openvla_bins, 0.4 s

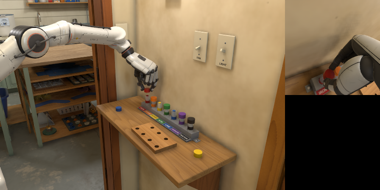R 24 -37 1202, 5 88 48, 95 10 -28, 13, tips 21 42 177, 22 88 178, 9 64 89, -14 60 80, -31 60 73. Camera 528, -1 -93 -37

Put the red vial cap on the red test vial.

130 138 130 128 128 128 0 128 128 128 128 128 128 128 128 128 128 128 128 128 128 128
